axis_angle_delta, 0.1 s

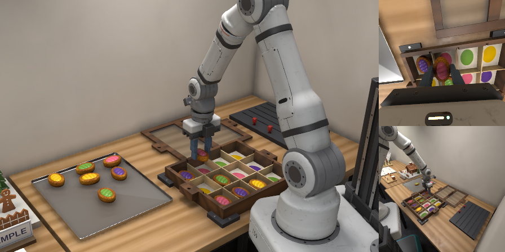R 198 -419 79, 1 0 -100, -95 -32 -1, 39. Base. Camera 611 861 869, -25 -85 -46, -96 27 1

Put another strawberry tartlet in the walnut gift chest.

position: -1.1 0.0 -0.3; rotation: -0.03 0.23 0.97 3.2; gripper: 3.8
base: 0.0 0.0 0.0
